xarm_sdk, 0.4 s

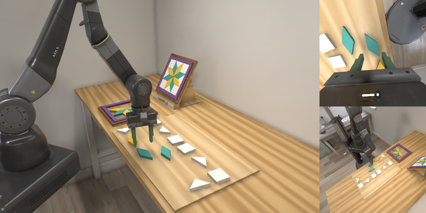R 353 -285 69, 0 1 -100, -65 76 0, 54. Base. Camera -387 -709 584, 83 39 -40, 41 -91 -4
arm.set_servo_cartesian([353.0, -285.0, 69.0, 179.8, 0.3, -139.8])
arm.set_gripper_position(419)
base.move(0.0, 0.0, 0.0)

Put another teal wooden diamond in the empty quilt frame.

arm.set_servo_cartesian([340.8, -293.4, 49.1, 180.1, 0.0, -135.5])
base.move(-0.1, 0.0, 0.0)
